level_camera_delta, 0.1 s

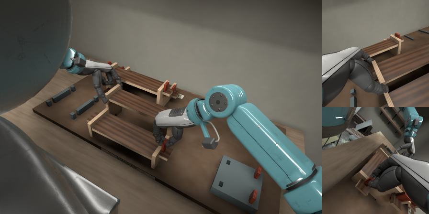R 46 442 363, -5 100 4, -92 -6 40, 3, tips 15 37 124, 21 55 125, 4 54 126. L -131 424 551, 41 88 -22, -47 0 -88, 46, tips 15 -4 124, 16 -85 125, 7 -45 62. Camera 547, 5 65 76, 100 -8 0

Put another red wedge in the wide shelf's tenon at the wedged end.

R500506500500500499497t499514495i499491496m501494497 L499506499500500501485t501470497i502529495m500500500
